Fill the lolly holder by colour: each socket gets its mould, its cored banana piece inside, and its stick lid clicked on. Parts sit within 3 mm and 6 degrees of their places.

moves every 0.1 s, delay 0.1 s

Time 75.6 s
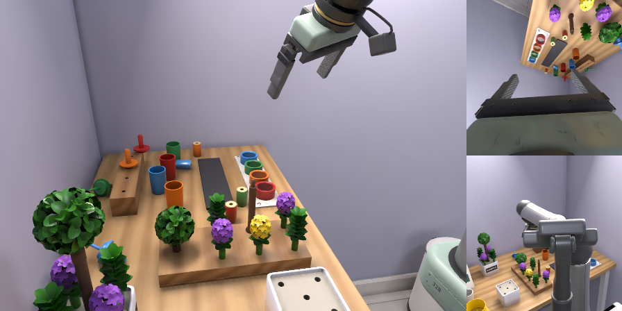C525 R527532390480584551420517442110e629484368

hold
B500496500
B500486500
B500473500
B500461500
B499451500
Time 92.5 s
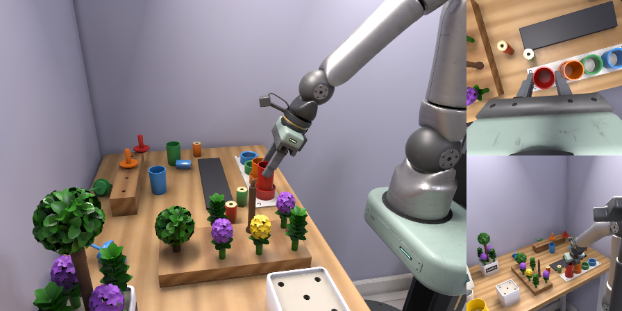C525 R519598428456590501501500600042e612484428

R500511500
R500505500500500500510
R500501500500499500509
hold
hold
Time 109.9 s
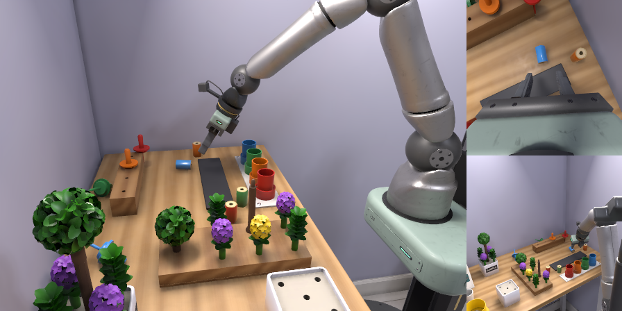C525 R475599465451587507514500599048e573497439

R486512502500497502500
R494507500
hold
R501500500501500500500
hold
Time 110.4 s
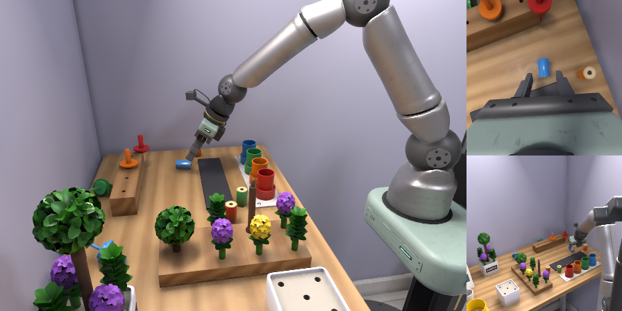C525 R469603466448586505510500600048e569500442

R500500500
R500502500
R498509500500499500500
R496517500500498500500
R496518501
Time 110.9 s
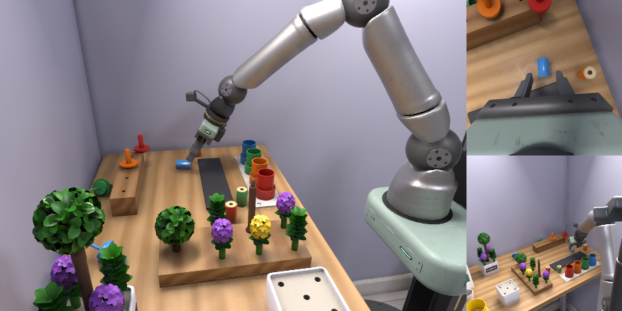C525 R468606466449586505509500600048e567501444

R497514500
R499508500
hold
R500500500
R500500500500499500476
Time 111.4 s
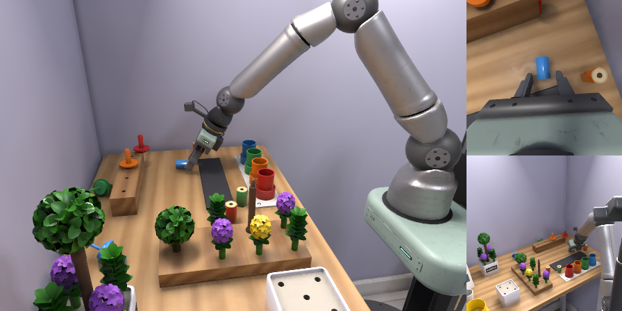C525 R467611466448586504508500600048e565503445

R500500500
hold
hold
hold
R500500500500500500496
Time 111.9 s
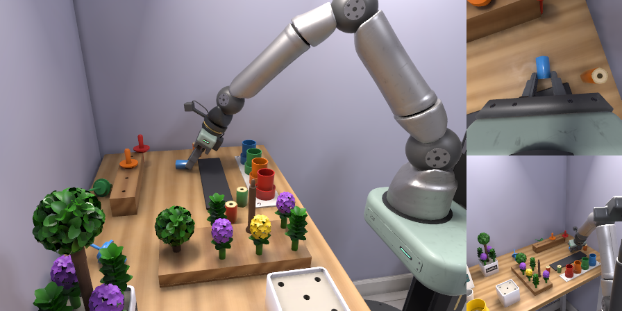C525 R467611466448586504507500600028e565503445

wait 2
R501488500501500499500
R503477501504498498500
R512473502513491495500
R520475505521485491500
R524477505525483488500
